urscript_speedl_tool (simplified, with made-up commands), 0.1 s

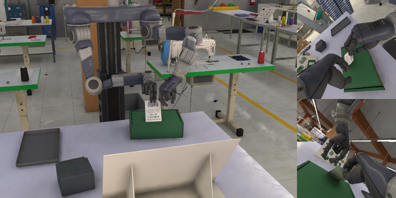R 21 580 1459, 2 65 -76, 2 -76 -64, 0, tips 16 43 123, 23 55 125, 6 54 124, -10 43 56, -22 42 51. L 99 574 1431, 13 99 5, 92 -14 37, 20, tips 15 -29 124, 23 -64 125, 6 -64 125, -10 -40 66, -21 -39 60. Base. Camera 732, 0 36 93, 100 0 0

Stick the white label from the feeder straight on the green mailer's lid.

right: speedl(in_tool([0.006, -0.085, 0.012, 0.00, 0.00, 0.00]), a=5)
right: rq_move(255)
right: set_thumb([0.000, 0.000, 0.000])
right: set_index([0.000, 0.000, 0.000])
right: set_middle([0.000, 0.000, 0.000])
right: set_ring([0.000, 0.000, 0.000])
right: set_little([0.000, 0.000, 0.000])
left: speedl(in_tool([0.002, -0.004, 0.000, 0.00, 0.00, 0.00]), a=5)
left: rq_move(202)
left: set_thumb([0.000, 0.000, 0.000])
left: set_index([0.000, 0.000, 0.000])
left: set_middle([0.000, 0.000, 0.000])
left: set_ring([0.000, 0.000, 0.000])
left: set_little([0.000, 0.000, 0.000])
set_base([0.000, 0.000, 0.00])
